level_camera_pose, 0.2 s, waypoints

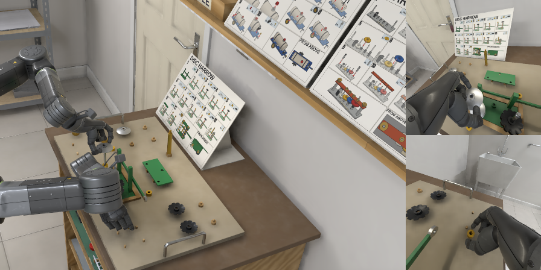R -127 1120 1124, 38 90 20, 47 -1 -89, 16, tips 15 25 124, 15 69 126, 6 43 74, -10 40 66, -21 39 60. L -231 1011 1348, 39 91 -16, -37 0 -93, 30, tips 16 -17 107, 16 -79 108, 6 -45 63, -10 -43 56, -22 -42 51. Base. Camera 1157, 5 56 82, 100 -9 0
R468780531538590520547499411016t500500500i500500500m500500500r500500500l500500500 L442753587539591484463500407030t500500500i500500500m500500500r500500500l500500500 B500500500

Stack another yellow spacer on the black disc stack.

R468780531538590520547499411009t500505500i500495500l500500499 L442757587539591484463500407014t500494498i501507498m500501501
